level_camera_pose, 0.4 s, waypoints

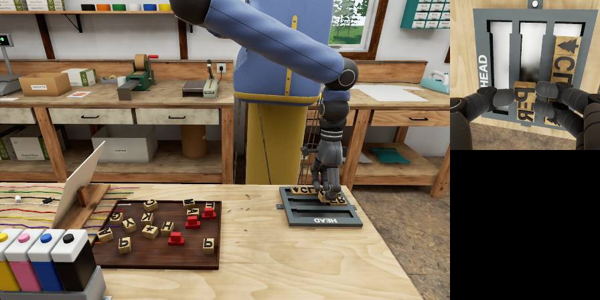R 309 500 707, 1 99 -15, 2 15 99, 26, tips 0 -25 159, 15 23 160, -15 23 160. Base. Camera 554, 0 44 90, 100 0 0
R577625427501599485502515599026t500500500i500500500m500500500 B500500500

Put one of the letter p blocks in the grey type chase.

R577626427500599488501512599011t500506497i500495498m500495498
